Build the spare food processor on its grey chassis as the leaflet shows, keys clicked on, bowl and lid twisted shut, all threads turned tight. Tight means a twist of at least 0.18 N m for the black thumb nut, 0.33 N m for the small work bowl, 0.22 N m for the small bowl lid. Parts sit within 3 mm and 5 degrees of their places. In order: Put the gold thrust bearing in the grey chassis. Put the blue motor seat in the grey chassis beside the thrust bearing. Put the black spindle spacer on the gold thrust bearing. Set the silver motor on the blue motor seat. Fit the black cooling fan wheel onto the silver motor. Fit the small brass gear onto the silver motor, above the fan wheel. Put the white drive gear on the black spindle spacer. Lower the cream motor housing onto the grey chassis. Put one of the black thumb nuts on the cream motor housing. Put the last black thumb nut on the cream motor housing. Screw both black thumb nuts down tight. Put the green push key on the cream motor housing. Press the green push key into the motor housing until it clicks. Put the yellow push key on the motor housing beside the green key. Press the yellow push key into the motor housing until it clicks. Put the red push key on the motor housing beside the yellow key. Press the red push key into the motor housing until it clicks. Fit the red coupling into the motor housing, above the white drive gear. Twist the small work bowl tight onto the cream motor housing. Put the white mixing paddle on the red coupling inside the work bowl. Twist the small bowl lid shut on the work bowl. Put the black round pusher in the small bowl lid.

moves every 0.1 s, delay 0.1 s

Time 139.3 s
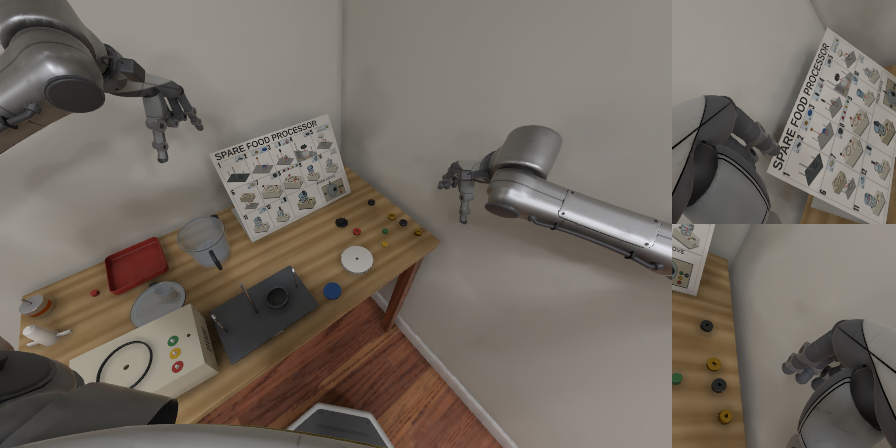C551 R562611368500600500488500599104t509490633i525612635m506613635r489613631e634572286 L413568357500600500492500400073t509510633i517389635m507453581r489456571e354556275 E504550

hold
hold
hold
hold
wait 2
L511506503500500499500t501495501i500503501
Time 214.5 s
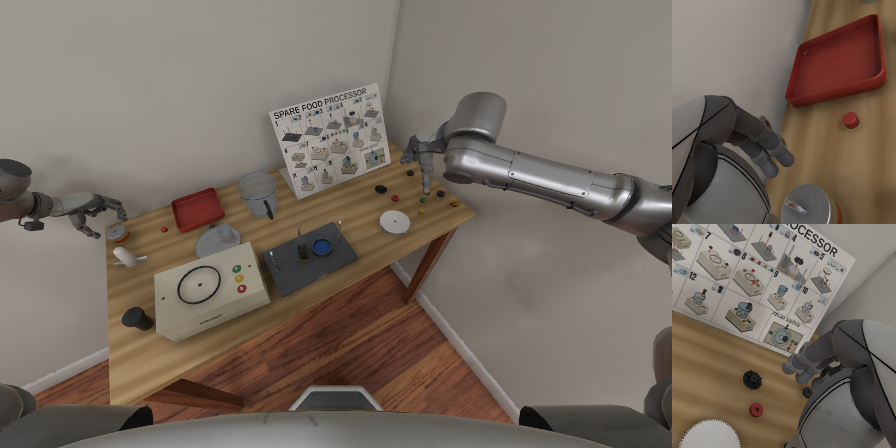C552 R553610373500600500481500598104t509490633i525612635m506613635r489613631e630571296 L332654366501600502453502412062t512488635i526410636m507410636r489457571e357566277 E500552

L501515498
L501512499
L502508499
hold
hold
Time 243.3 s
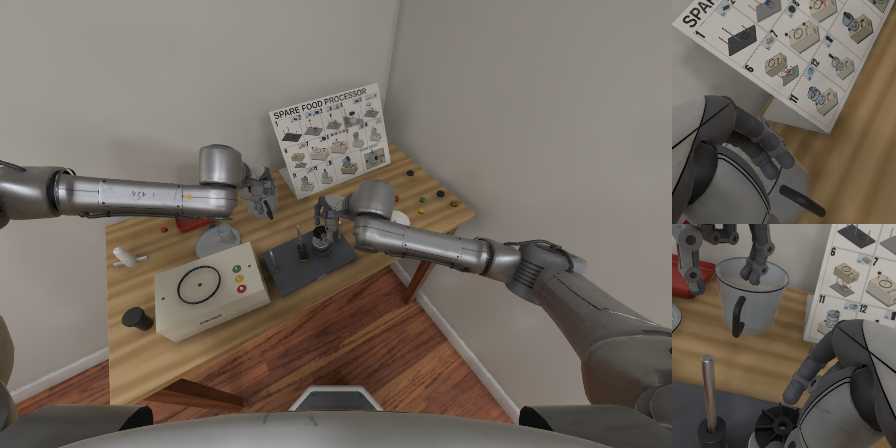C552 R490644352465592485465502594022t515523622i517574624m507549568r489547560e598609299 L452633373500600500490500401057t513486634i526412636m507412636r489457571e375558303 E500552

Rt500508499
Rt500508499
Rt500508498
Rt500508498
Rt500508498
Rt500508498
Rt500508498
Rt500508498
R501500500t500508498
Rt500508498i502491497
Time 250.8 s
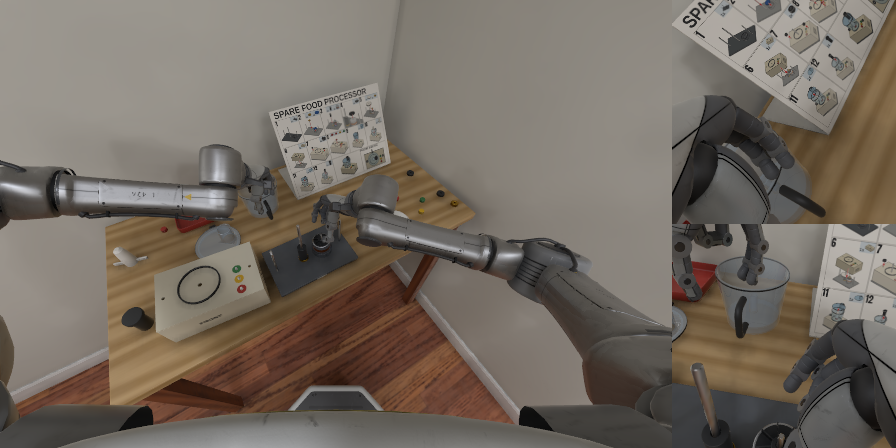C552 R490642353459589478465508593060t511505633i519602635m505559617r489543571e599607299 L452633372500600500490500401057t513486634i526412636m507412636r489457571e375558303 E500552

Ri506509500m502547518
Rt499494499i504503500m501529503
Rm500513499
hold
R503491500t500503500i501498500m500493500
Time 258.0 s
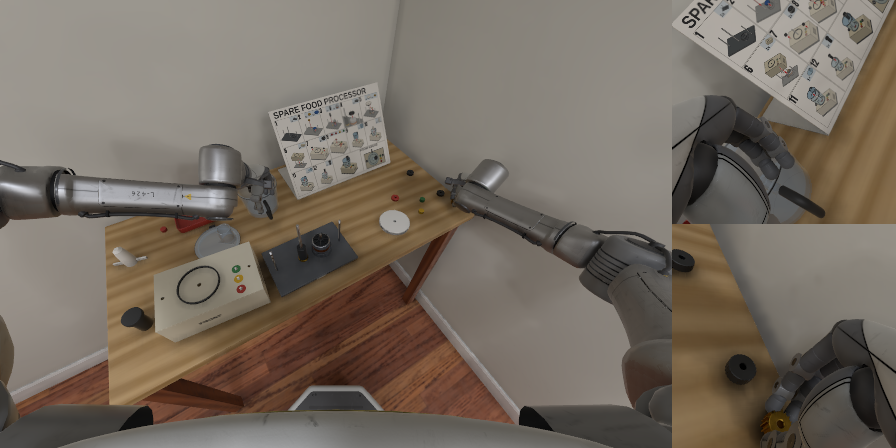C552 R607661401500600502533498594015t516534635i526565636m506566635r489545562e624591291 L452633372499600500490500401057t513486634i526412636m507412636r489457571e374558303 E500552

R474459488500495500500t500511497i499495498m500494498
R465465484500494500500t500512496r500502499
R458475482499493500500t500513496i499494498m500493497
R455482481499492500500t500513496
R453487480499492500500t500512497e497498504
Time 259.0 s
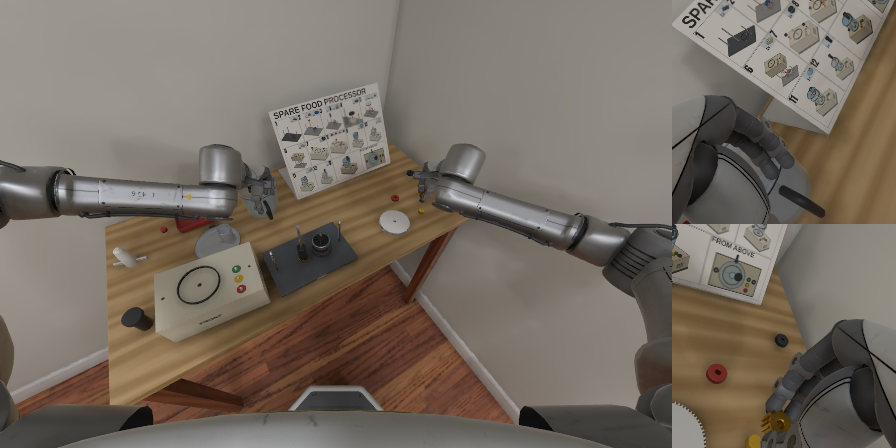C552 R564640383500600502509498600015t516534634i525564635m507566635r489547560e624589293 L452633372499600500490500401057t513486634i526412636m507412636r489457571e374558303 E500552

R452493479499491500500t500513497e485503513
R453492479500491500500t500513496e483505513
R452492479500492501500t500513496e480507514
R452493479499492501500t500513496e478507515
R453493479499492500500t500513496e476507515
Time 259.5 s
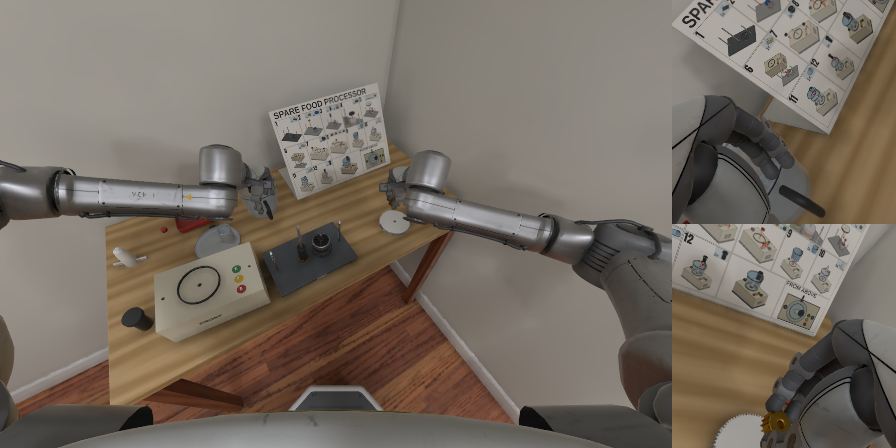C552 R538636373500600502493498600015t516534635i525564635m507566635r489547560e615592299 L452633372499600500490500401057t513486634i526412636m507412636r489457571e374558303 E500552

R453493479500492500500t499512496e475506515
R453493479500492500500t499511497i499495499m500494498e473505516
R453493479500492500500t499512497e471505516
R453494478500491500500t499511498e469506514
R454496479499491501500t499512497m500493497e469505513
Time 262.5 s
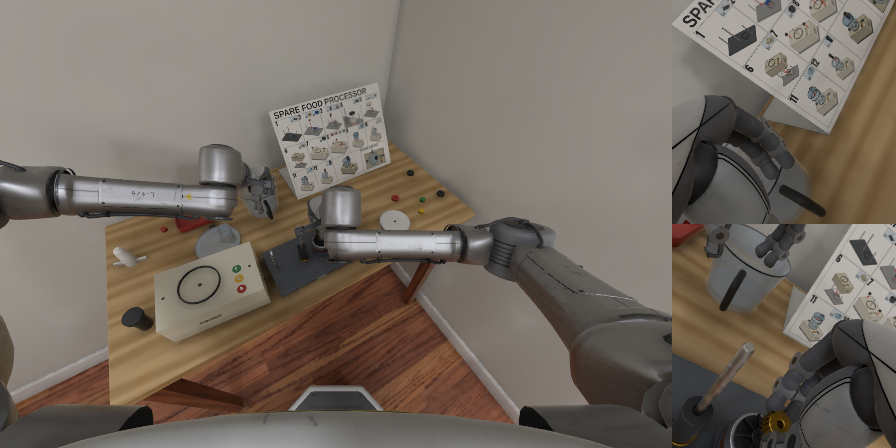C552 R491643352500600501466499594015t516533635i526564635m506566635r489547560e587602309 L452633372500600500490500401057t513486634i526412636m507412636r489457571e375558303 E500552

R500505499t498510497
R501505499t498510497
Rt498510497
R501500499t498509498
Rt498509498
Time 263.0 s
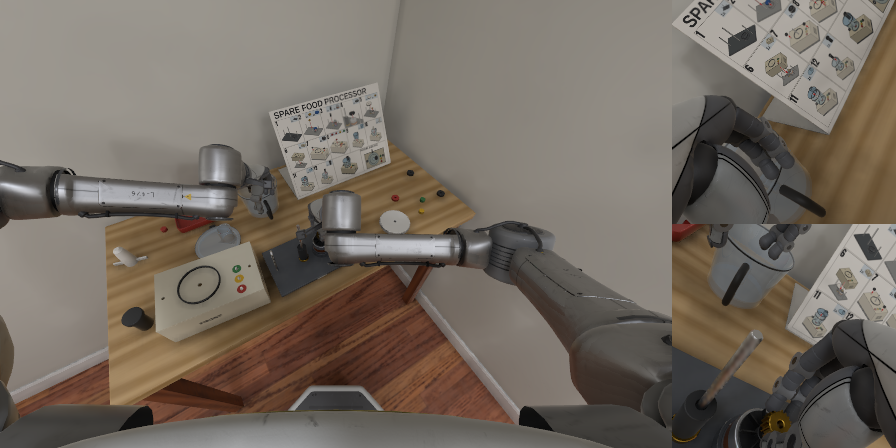C552 R491645352499600501466499594015t516534635i526564635m506566635r489547560e587603308 L452633372500600500490500401057t513486634i526412636m507412636r489457571e375558303 E500552

Rt498509498
Rt498510497
R501502499t498510497
R501505499t498510497
R501506498t498509498
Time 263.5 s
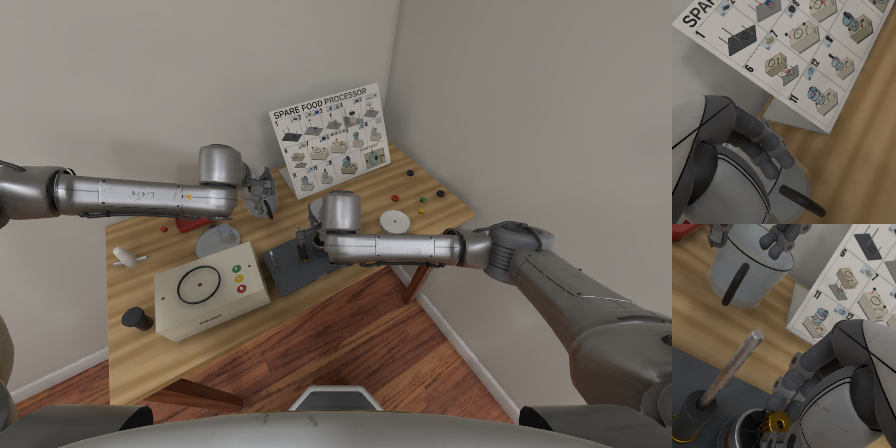C552 R491646353499600501466499594015t516534635i526564635m506566635r489547560e587604308 L452633372500600500490500401057t513486634i526412636m507412636r489457571e375558303 E500552

R501505499t498509498
R501503499t498509498
Rt498510497
Rt498510497m500494498
Rt498511497i499496499
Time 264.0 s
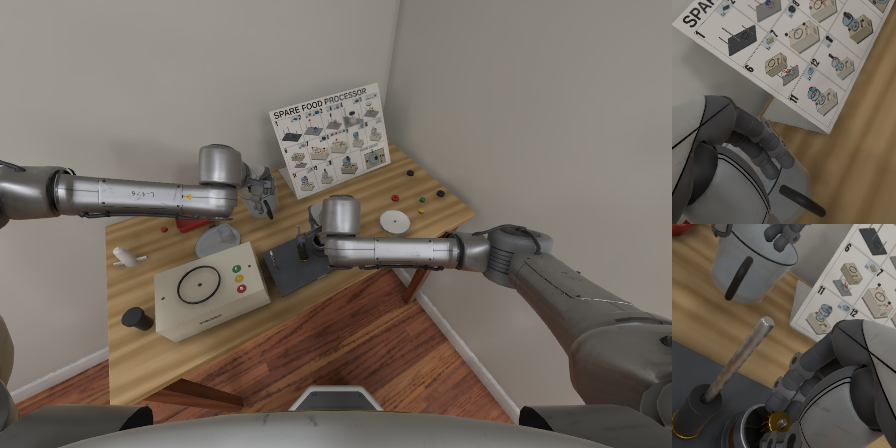C552 R491648352499600501466499594015t516534635i526564635m506566635r489547560e587605307 L452633373500600500490500401057t513486634i526412636m507412636r489457571e375558303 E500552

Rt498508498i499497499m500495498
Rt499503499i500499499m500498499
Rt500499500i501500500m500501500
Ri500501500
Rt500499500m500501500
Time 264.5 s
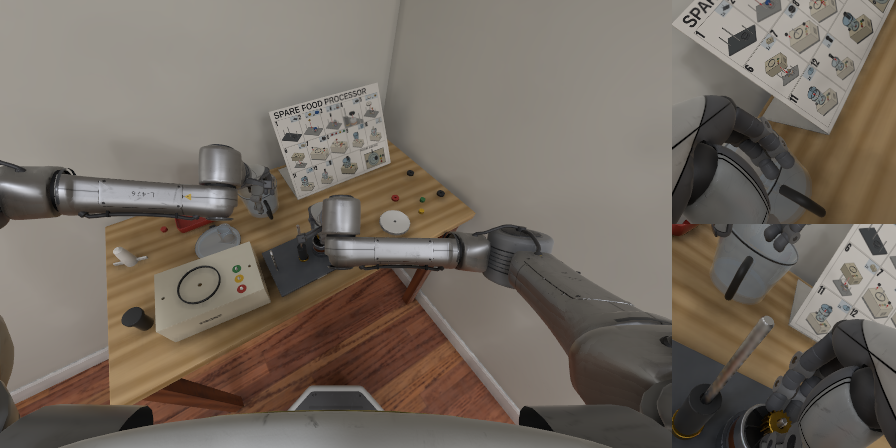C552 R491648352499600501466499594017t516532635i526565635m507567636r489547560e587605307 L452633373500600500490500401057t513486634i526412636m507412636r489457571e375558303 E500552

Rt500499500i500501500m500501500
Rt500497500i500503500m500503500
Rt499496500i500505500m500505500r500499503
Rt500497500r500497506
Rt500499500r500497507
R501497499i500502501r500498507
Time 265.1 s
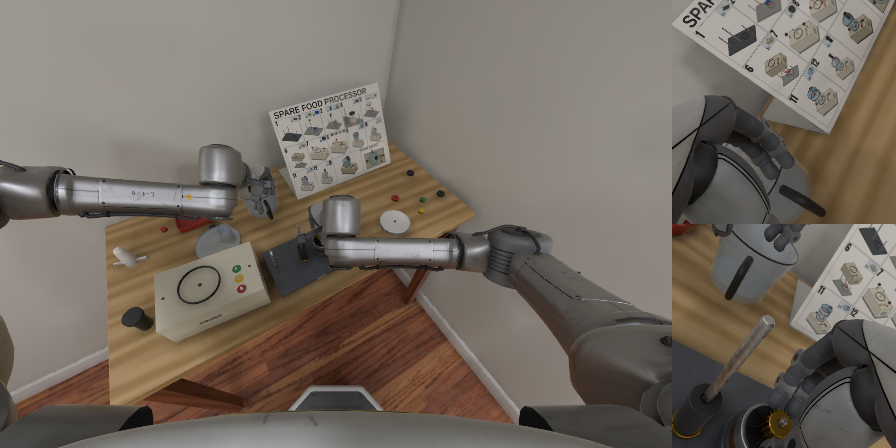C552 R491648352499600501466499594027t515528635i526571635m507572636r489545565e587605307 L452633372500600500490500401057t513486634i526412636m507412636r489457571e375558303 E500552

R501490499
R501483499i500501500r500500503
R501481499e500489508
R501482499r500500501
R500488499
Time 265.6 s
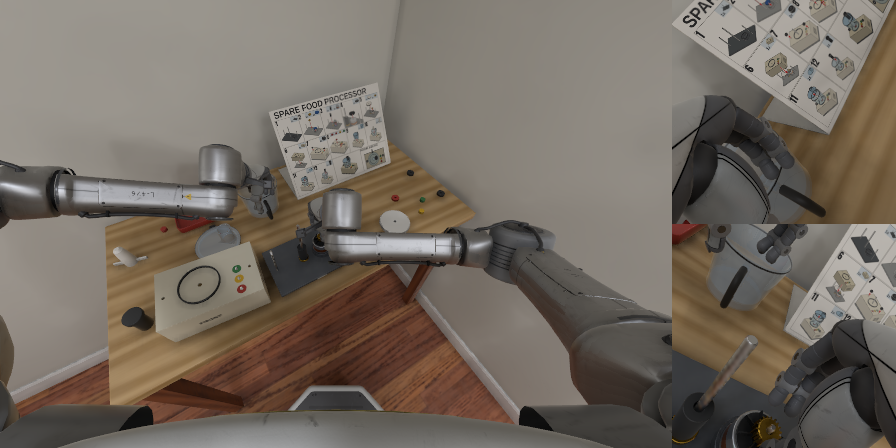C552 R491642352499600501465499594028t515528635i526572635m507572636r489544571e587601309 L452633372500600500490500401057t513486634i526412636m507412636r489457571e375558303 E500552

hold
hold
hold
R513501504501497500500t500498499i500503500m500503499
R526504510501495500500t499494499i500506500m500506499
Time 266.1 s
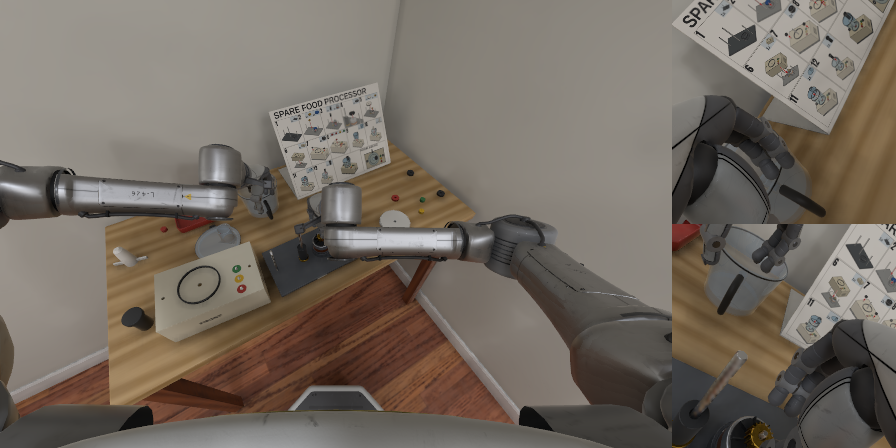C552 R493640353500600502464498593029t515528634i526573635m507573635r489543571e589600309 L452633372500600500490500401057t513486634i526412636m507412636r489457571e375558303 E500552

R538506516500493500500t499491500i500509500m500509500
R544507519500491500500t498490500i500510500m500510500e541483491
R547507520500491501500t498489500i500511500m500511500
R547507520500491501500t498489500i500511500m500511500
R546508519500491500500t498489500i500511500m500511500
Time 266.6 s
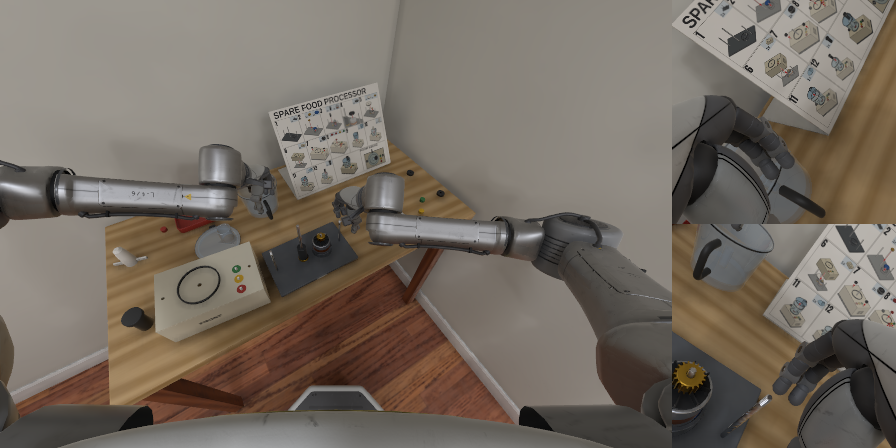C552 R515644363499600502450498587059t512513634i526589635m507589635r489543571e609593303 L452633372500600500490500401057t513486634i526412636m507412636r489457571e374558303 E500552

R546507520500491500500t498489500i500511500m500511500
R546507520500491500500t498489499i500511500m500511500
R546507520500491500500t498489499i500511500m500511500e522474495
R545508520500491500500t498489500i500507501m500511500
R543508519500492500500t498490499i500505500m500510500
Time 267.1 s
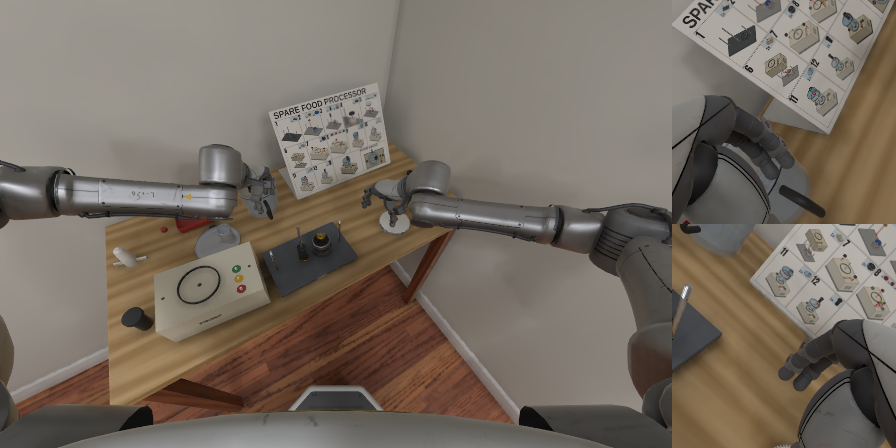C552 R539649374499600501435499576095t510495634i526607636m507607635r489543571e623580299 L452633372499600500490500401057t513486634i526412636m507412636r489457571e374558303 E500552

R535509515500494500500i500505499
R525509510500496500500i500505499
R513505505500498500500
R503501500500499500500
hold
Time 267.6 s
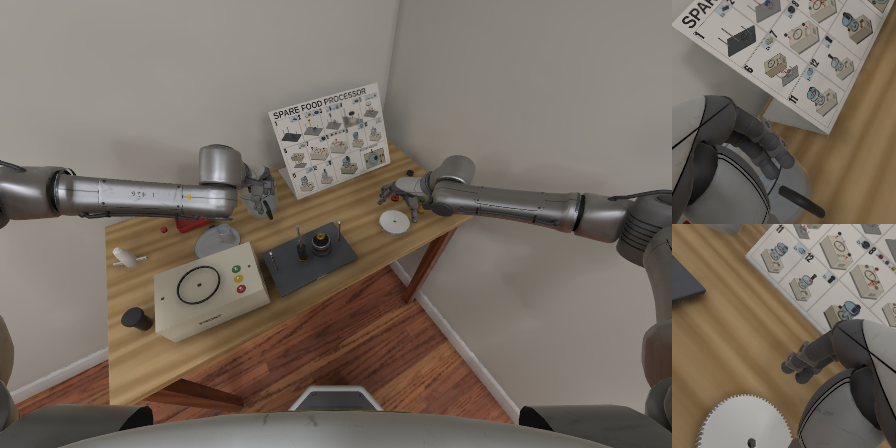C552 R551653379499600501430498572104t509490633i526613635m507613635r489543571e625575299 L452633372499600500490500401057t513486634i526412636m507412636r489457571e374558303 E500552

hold
hold
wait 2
R499500498
hold
hold
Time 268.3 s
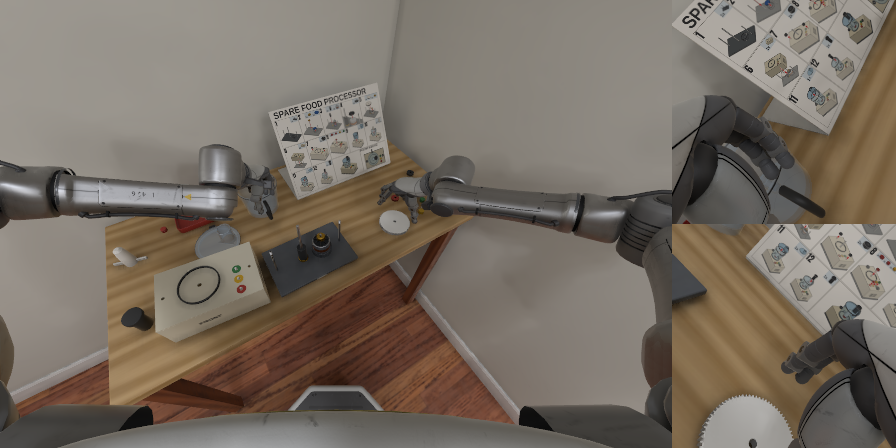C552 R550653379499600501430498572104t509490633i526613635m507613635r489543571e625575299 L452633372499600500490500401057t513486634i526412636m507412636r489457571e374558303 E500552

hold
R499510499
R499521499
R500525499
R501521500
R500518499
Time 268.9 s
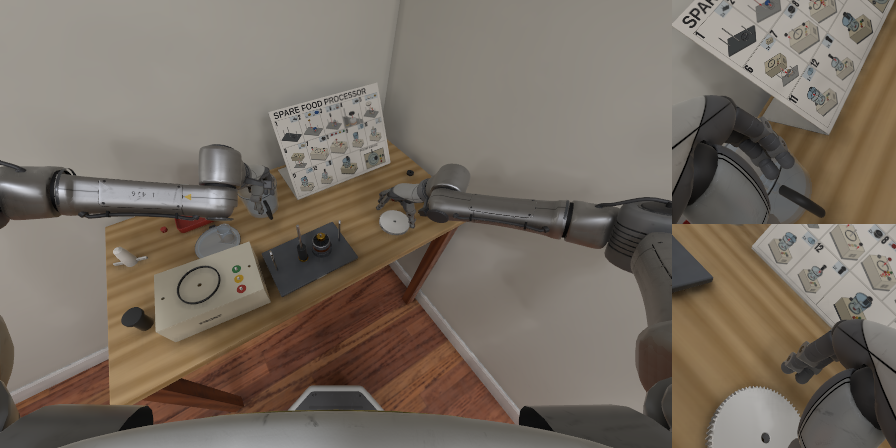C552 R550662379499600501430499572104t509490633i526612635m507613635r489543571e623581299 L452633372499600500490500401057t513486634i526412636m507412636r489457571e374558303 E500552

R500514499
hold
R500502498
hold
R500499499
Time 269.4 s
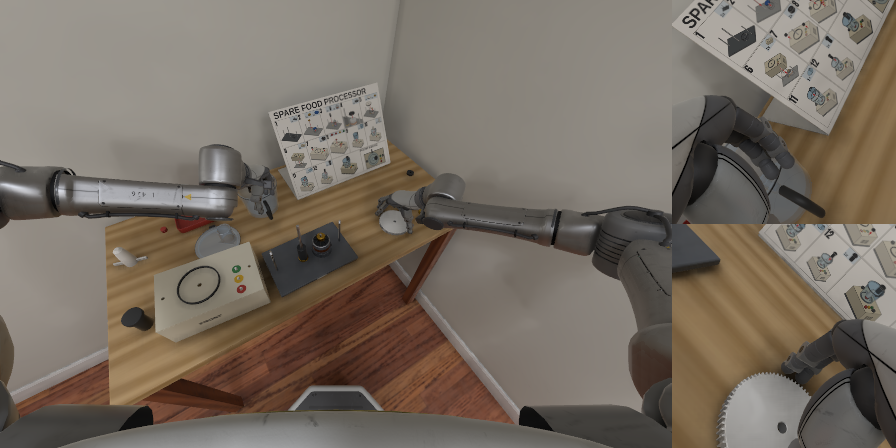C552 R550667379499600501430499572104t509490633i526612635m507613635r489543571e622584298 L452633372499600500490500401057t513486634i526412636m507412636r489457571e374558303 E500552

hold
hold
hold
R500498499
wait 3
Rt501507501i500497501m500496500
Rt501508501i500495501m500495500
Rt501507501m500495500
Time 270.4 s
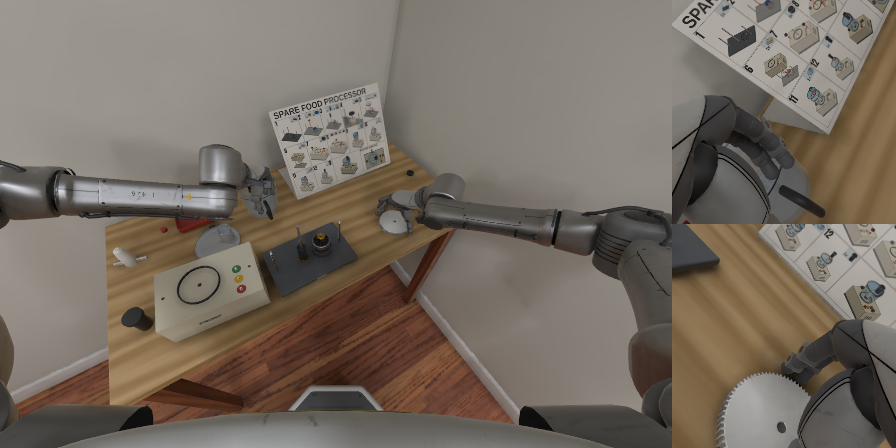C552 R550667380499600501430498572101t509493633i526611635m507611635r489543571e622584298 L452633372499600500490500401057t513486634i526412636m507412636r489457571e374558303 E500552

Rt500499500i500497500m500495500
Ri500500499m500495500
Rt500504501i499500500m500499500
R500499499t500511502i500498501m500498501r500500498
Rt501516502i500495502m500495501r500500497
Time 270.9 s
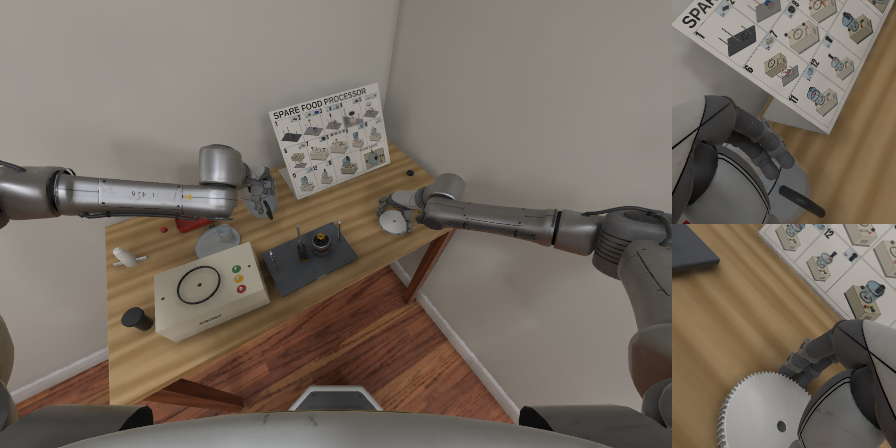C552 R550667380499600501430499572096t510495634i525608636m507607635r489543571e622584298 L452633372499600500490500401057t513486634i526412636m507412636r489457571e374558303 E500552

Rt500514501i500494501m500492500r500500497
Rt500512501m500491500r500500497
Rt499511501r500500497
Rt499512501r500500497
Rt499512501r500501497
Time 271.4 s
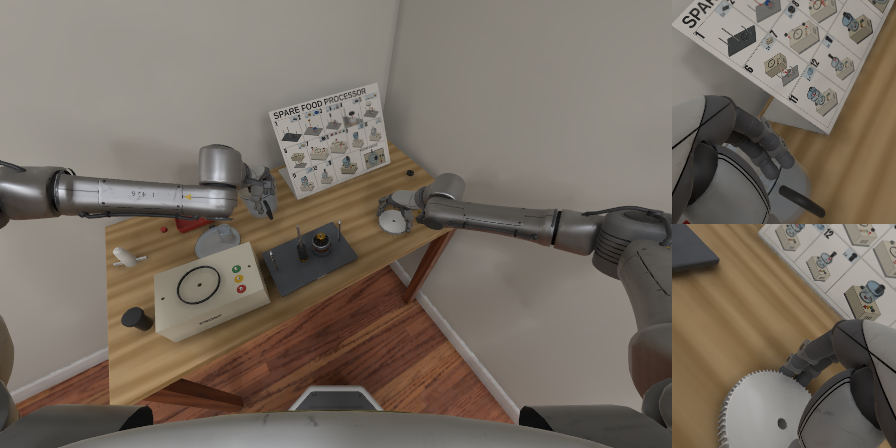C552 R550667380499600501430498572092t510498634i526606636m507607635r489544566e621584298 L452633372499600500490500401057t513486634i526412636m507412636r489457571e374558303 E500552

R497492498t499512501r500501497
R491479497t499512501r500501497
R482466495500501500500t499512501r500501497
R473459493500502500500t499512501e497487509
R467456492500502500500t499512501r500501499
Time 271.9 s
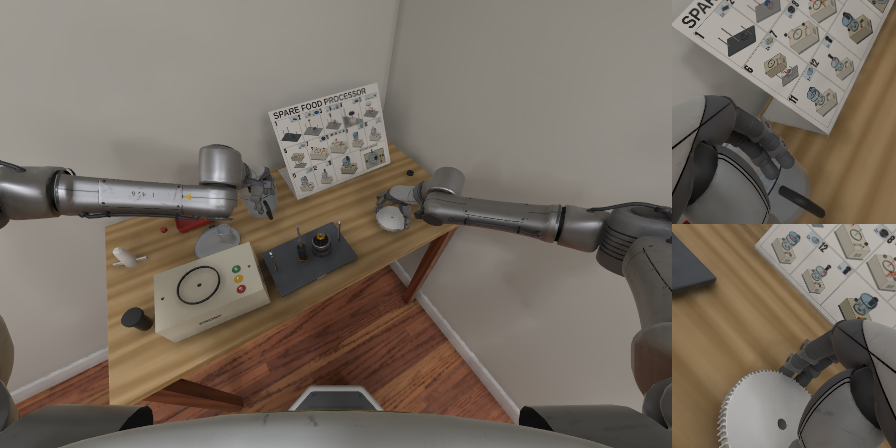C552 R545657378499600501431498572092t510497634i526606636m507606635r489545561e622580300 L452633372499600500490500401057t513486634i526412636m507412636r489457571e374558303 E500552

R465455492500502500500t499513501r500501499
R465456492500502500500t499513501
R465457492t499512501
R465457492500502500500t499512501
R466457491t499512501
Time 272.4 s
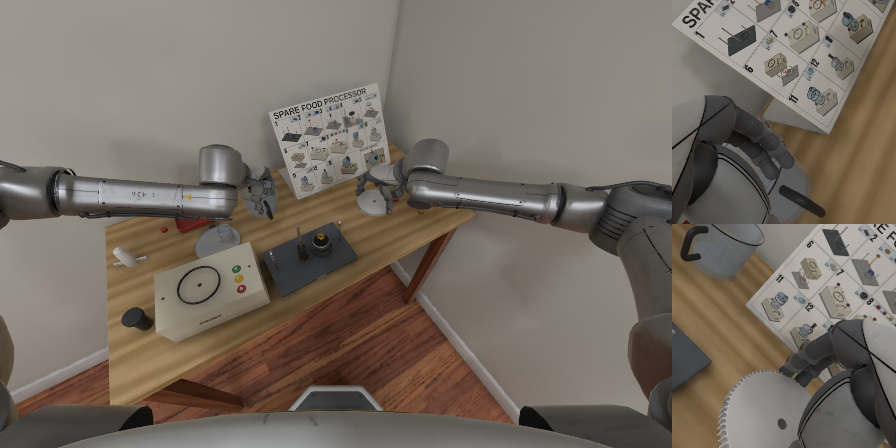C552 R526633375499600502434498575092t510497634i526606636m507606635r489546560e617574307 L452633372499600500490500401057t513486634i526412636m507412636r489457571e374558303 E500552

R469461492500501500500t499512501e483482518
R474467493500501500500t499512501
R483478495t499512501
R493490497t499512501
Rt499512501
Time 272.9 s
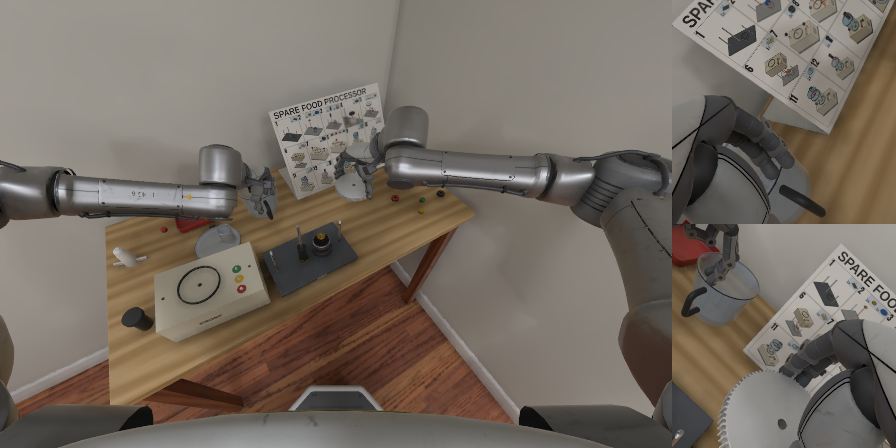C552 R513617372499600502435498576092t510497634i526606636m507606635r489546560e611568313 L452633372500600500490500401057t513486634i526412636m507412636r489457571e375558303 E500552

Rt499512501
Rt499512501
Rt499512501
Rt499512501
R501499499t498512501
Rt498512501
Rt498512501
Rt498512501i499496501
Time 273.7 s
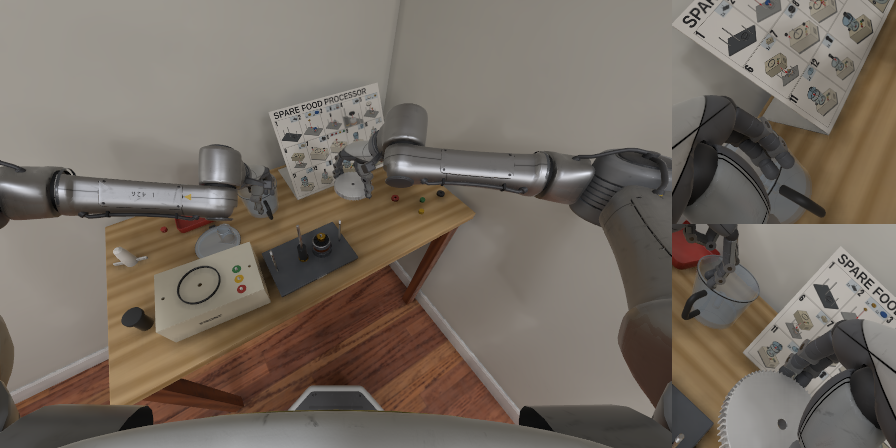C552 R513617372499600502435498576092t510497634i526606636m507606635r489546560e611568313 L452633372500600500490500401057t513486634i526412636m507412636r489457571e374558303 E500552

Rt498512501
Rt498512501
Rt498512501 B499496506
Rt498512501 B497489516
Rt498512501 B495480528
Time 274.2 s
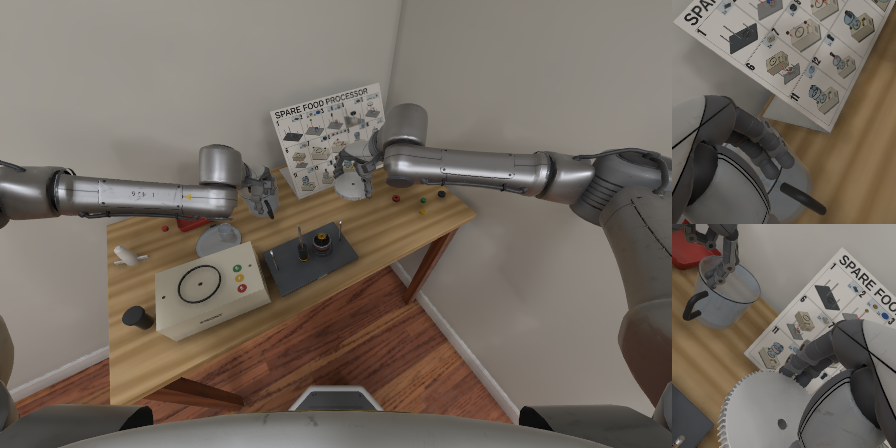C552 R513618372500600501435499576093t510497634i525606636m507606635r489546560e611568313 L452633372500600500490499401057t513486634i526412636m507412636r489457571e375558303 E500552

Rt498512501m501493500 B493473538
R504499498500501501500t498512501 B492466548
R502499498t498512501 B491459557
R501499499500500500500t498512501 B490454565
Rt498512501 B489450571
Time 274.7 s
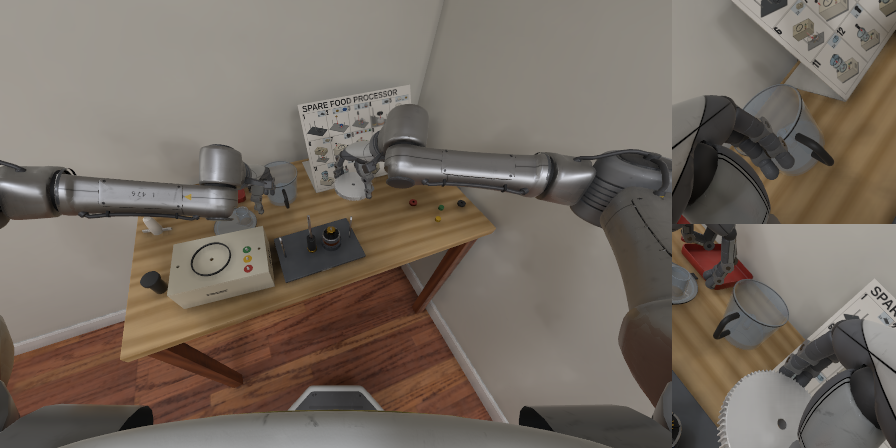C552 R513617372499600501436498577093t510497634i526606636m507606635r489546560e611568313 L452633372500600500490500401057t513486634i526412636m507412636r489457571e375558303 E500552

Rt498512501 B489447575
Rt498512501 B489445578
Rt498512501 B489444579
Rt498512501 B489445578
Rt498512501 B489448574
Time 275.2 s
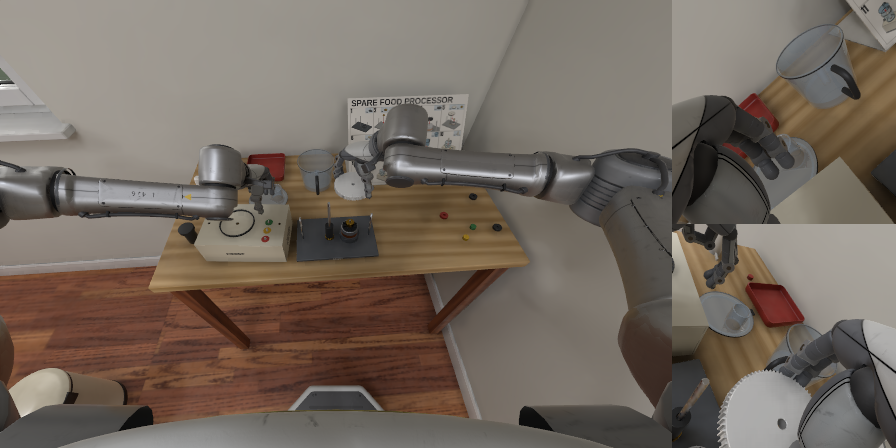C552 R513617372499600501436498577093t510497634i526606636m507606635r489546560e611568314 L452633373500600500490500401057t513486634i526412636m507412636r489457571e374558303 E500552

Rt498512501 B489451569
Rt498512501 B490455564
Rt498512501 B491460556
Rt498512501 B493467547
Rt498512501 B494474537
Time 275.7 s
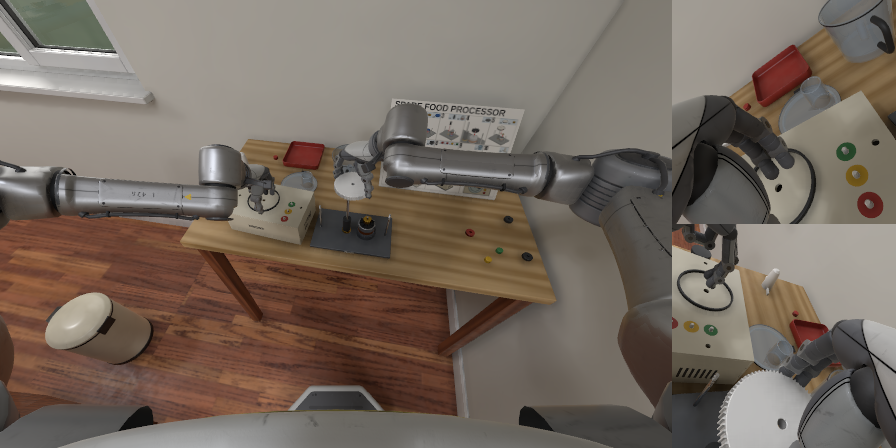C552 R513617372499600501436498577093t510497634i526606636m507606635r489546560e610568314 L451633373499600500490500401057t513486634i526412636m507412636r489457571e374558304 E500552

Rt497512501 B495482527
Rt497512501i500496501 B497490515
Rt497512501
Rt497512501m500492500
Rt497512501
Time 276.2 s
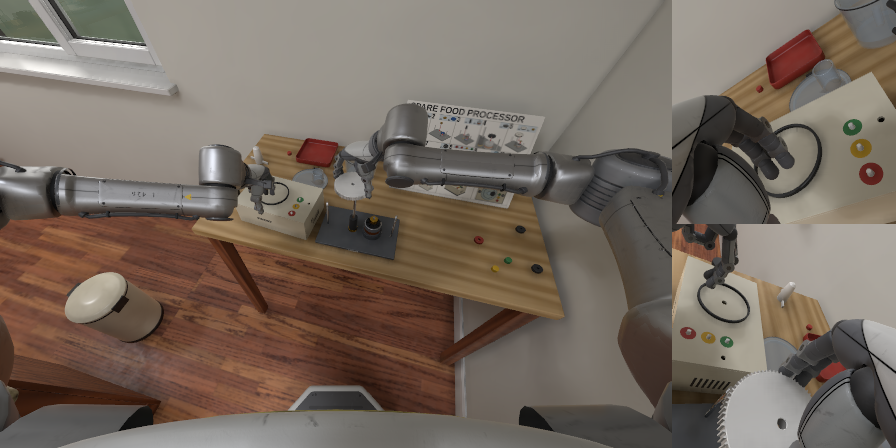C552 R513618372499600501436498577093t510497634i526606636m508606635r489546560e611568313 L452633373500600500490500401057t513486634i526412636m507412636r489457571e374558303 E500552

Rt497512501
Rt498512501
Rt498512501
Rt498512501
Rt498512501
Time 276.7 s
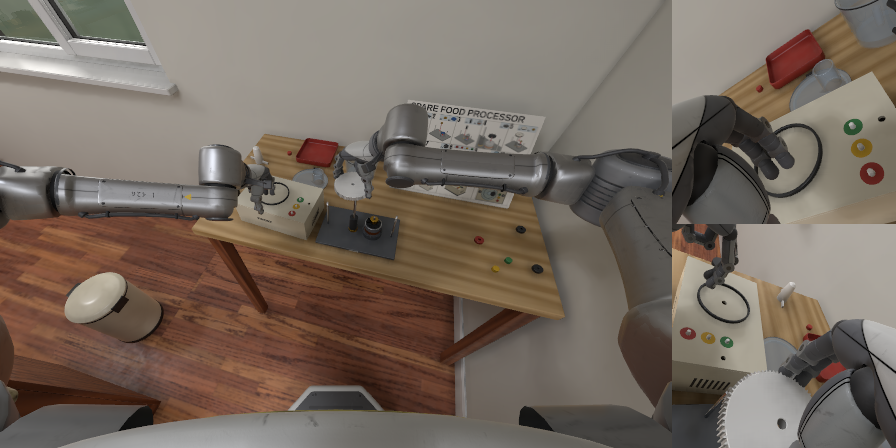C552 R513618372499600501436498577093t510497634i526606636m508606635r489546560e611568313 L452633372500600500490500401057t513486634i526412636m507412636r489457571e375558303 E500552

Rt498512501
Rt498512501
R503502498t498512501
R507509496t498512501
R508512496t498512501
R505507497t498512501
Rt498512501
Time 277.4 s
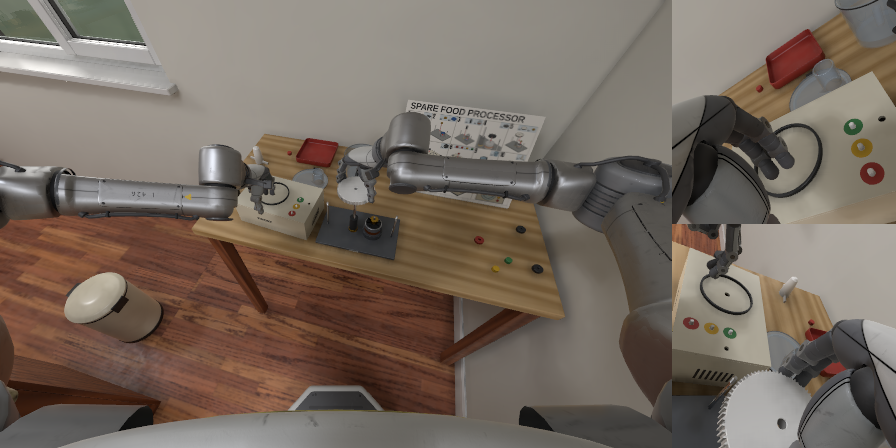C552 R515622371499600501436498577093t510497634i526606636m508606635r489546560e612570311 L452633372499600500490500401057t513486634i526412636m507412636r489457571e374558303 E500552

R500499499t498512501
Rt498512501
Rt498512501
Rt498512501
Rt498512501
Rt498512501
R501500498t498512501
R501502498t498512501
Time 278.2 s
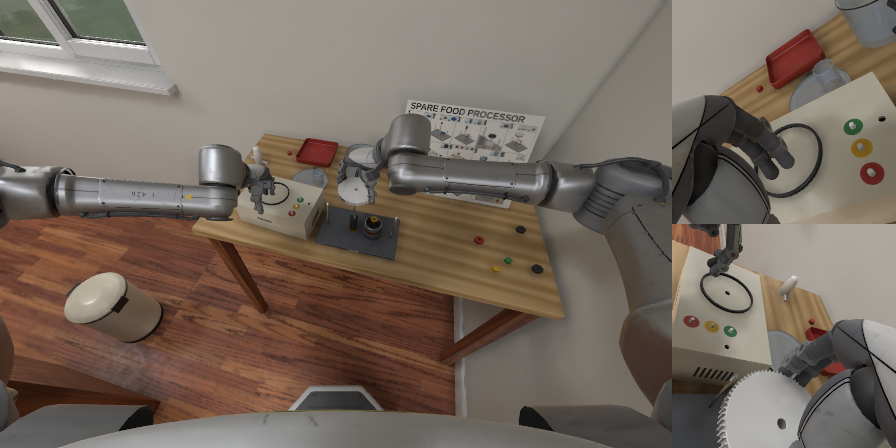C552 R515622371499600501436498577093t510497634i526606636m508606635r489546560e612570311 L452633372499600500490500401057t513486634i526412636m507412636r489457571e374558303 E500552

R501504499t498512501
R501504499t498512501
R501504499t498512501
R500504499t498512501
R500504498t498512501
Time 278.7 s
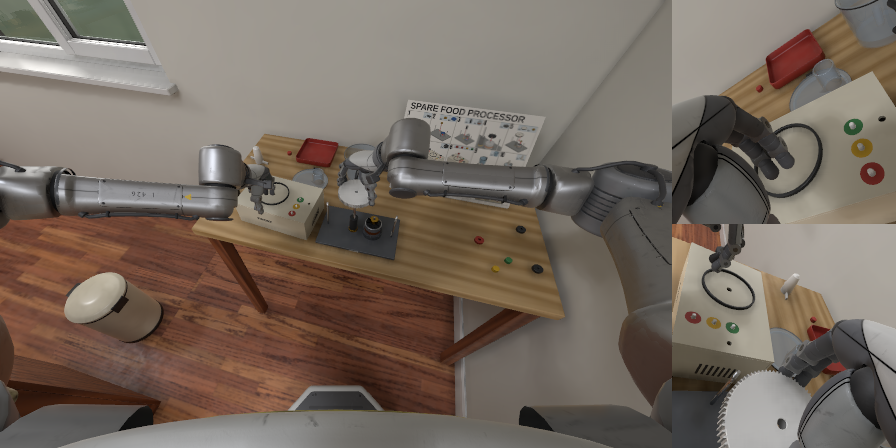C552 R516624371499600501436498577093t510497634i526606636m507606635r489546560e612572311 L452633372499600500490500401057t513486634i526412636m507412636r489457571e374558303 E500552

Rt498512501
Rt498512501
Rt498512501
Rt498512501
R501503499t498512501
R501513499t498512501
R501522499t498512501
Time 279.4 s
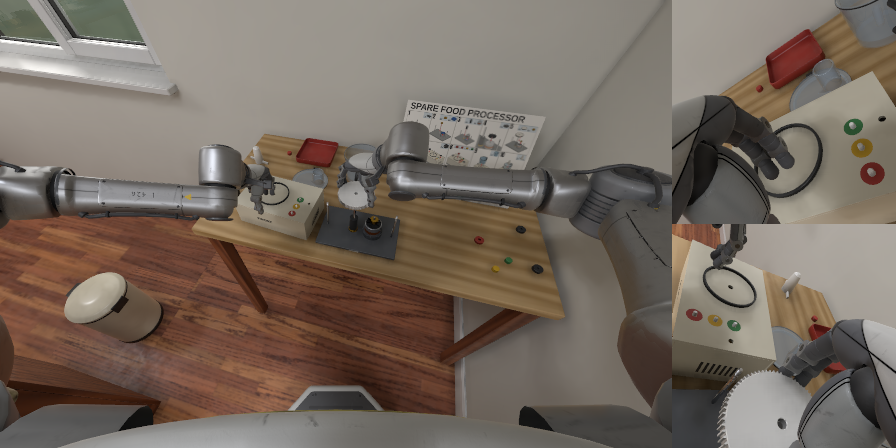C552 R516627371499600501436498577093t510498634i526606636m507606635r489546560e612574310 L452633372500600500490500401057t513486634i526412636m507412636r489457571e375558303 E500552

R500527499t498512501
R500529498t498512501
R500528498t498512501
R501525499t498512501
R501520499t498512501
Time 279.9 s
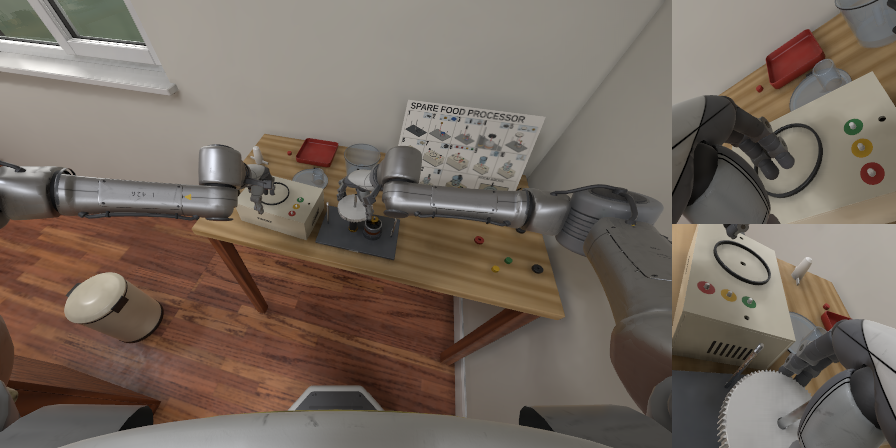C552 R516642371499600501436499577093t510498634i526606636m507606635r489546560e610584308 L452633372499600500490500401057t513486634i526412636m507412636r489457571e375558303 E500552

R501514498t498512501e496507499
R501509498t498512501e497503500
R500505499t498512501
R500502499t498512501
Rt498512501
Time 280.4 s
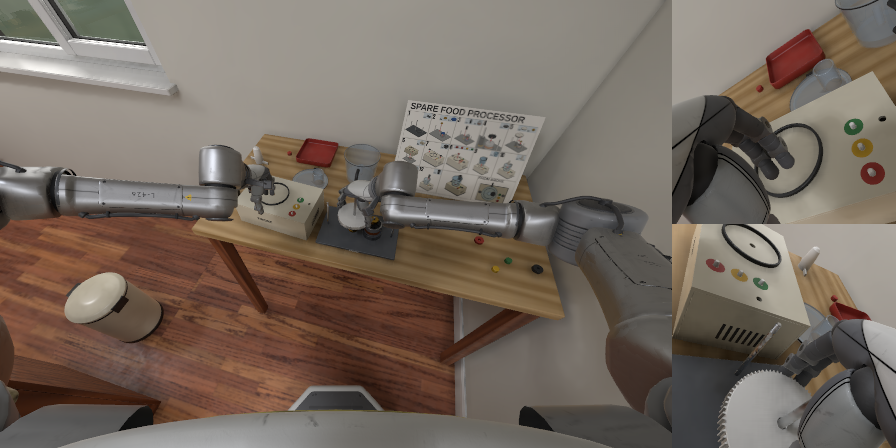C552 R516648371499600501436498577093t510498634i526606636m507607635r489546560e609587307 L452633372500600500490500401057t513486634i526412636m507412636r489457571e375558303 E500552

Rt498512501
Rt498512501
Rt499507501i499498501m500496501
Rt500501500i500499500m500499500
Rt500499500i500501500m500501500
hold
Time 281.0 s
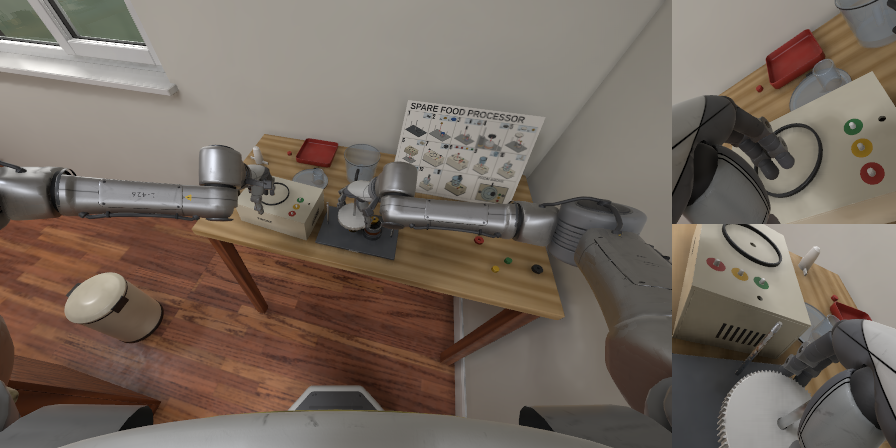C552 R516648371499600501436498577094t510497634i526607636m507607636r489546560e609587307 L452633372500600500490500401057t513486634i526412636m507412636r489457571e375558303 E500552

Rt500499500i500501500m500501500
Ri500501500m500501500
Rt499496500i500502500m500504500
Rt499495499i500502499m500504500r500498505
Ri499502499r500497507
